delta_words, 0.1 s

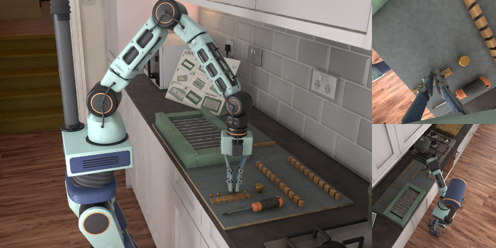R 162 667 1161, 0 100 0, 100 0 -4, 7. Base. Camera 712, 0 36 93, 100 -1 0

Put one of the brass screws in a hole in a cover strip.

R up 17 away 1 close 7 B500500500
